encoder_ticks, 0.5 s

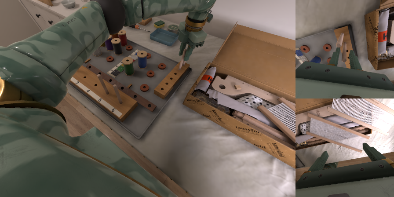R joints 152 -10 121 78 10 102 96, 537 -430 323, 0 0 -100, 0 -100 0, 110. L joints 106 23 -88 63 126 -113 48, 655 178 123, 0 2 -100, -49 -87 -2, 30. Torso joints 186. Base. Head 36 57. Camera 194 41 463, 44 32 -84, 59 -80 0
3776,1935,3421,2930,2159,3212,3136,110,3256,2309,1043,2766,3479,760,2596,30,186,0,0,2048,2462,2698

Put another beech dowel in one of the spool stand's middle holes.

3775,1935,3421,2930,2159,3212,3136,110,3255,2307,1043,2763,3479,760,2596,0,186,0,0,2048,2462,2698
